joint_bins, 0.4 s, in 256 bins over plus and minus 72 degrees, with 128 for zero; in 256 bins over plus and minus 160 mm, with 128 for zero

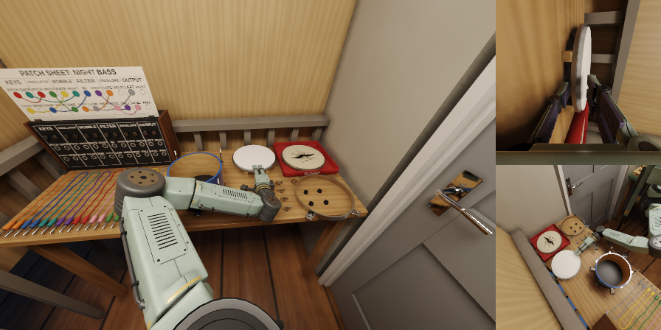R joints -29 97 116 127 0 -83 -24, 776 -224 30, 96 -18 -21, 20 -4 98, 30. Torso joints 612. Head -16 39. Camera 238 -24 533, 75 -21 -63, -28 -96 0

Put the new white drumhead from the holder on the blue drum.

128 127 129 128 129 128 128 0 128 128 128
